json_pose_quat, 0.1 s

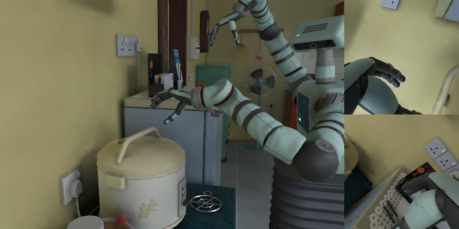R 404 39 575, 0 0 -100, 100 0 0, 81, tips 13 -10 103, 18 89 104, 3 90 105. L 576 328 354, 72 16 -67, -67 44 -61, 55, tips 13 -5 105, 18 -73 106, 4 -73 105. Camera 355 1136 527, 22 -95 -21, -97 -22 0
{"right": {"position": [0.404, 0.039, 0.575], "rotation": [0.001, -0.707, -0.707, 0.002], "gripper": 0.081, "thumb": [0.013, -0.010, 0.103], "index": [0.018, 0.089, 0.104], "middle": [0.003, 0.090, 0.105]}, "left": {"position": [0.576, 0.328, 0.354], "rotation": [0.377, -0.511, 0.759, -0.145], "gripper": 0.055, "thumb": [0.013, -0.005, 0.105], "index": [0.018, -0.073, 0.106], "middle": [0.004, -0.073, 0.105]}}

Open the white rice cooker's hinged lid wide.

{"right": {"position": [0.403, 0.039, 0.573], "rotation": [0.000, -0.707, -0.707, 0.001]}, "left": {"position": [0.575, 0.328, 0.347]}}
